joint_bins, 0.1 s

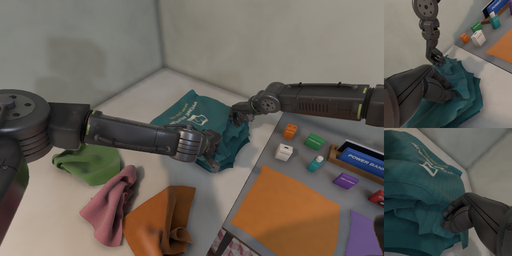R joints 101 58 -122 94 81 -31 20, 580 -283 860, 0 0 -100, 92 39 0, 8, tips 13 29 104, 18 50 105, 3 50 105, -11 51 102, -24 52 92. L joints 94 7 -113 103 38 -45 79, 459 -155 874, 12 -13 -98, -67 73 -18, 2, tips 13 -32 105, 18 -44 106, 3 -47 104, -11 -42 103, -23 -41 92. Torso joints 672. Base. Head -12 46. Camera 133 -18 1343, 68 -14 -72, -20 -98 0

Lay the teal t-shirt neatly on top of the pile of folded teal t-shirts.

127 128 128 127 129 128 127 27 128 128 128 128 128 128 128 128 128 128 128 128 128 128 128 128 128 128 128 128 128 128 0 128 128 128 128 128 128 128 128 128 128 128 128 128 128 128 128 128 128 128 128 128
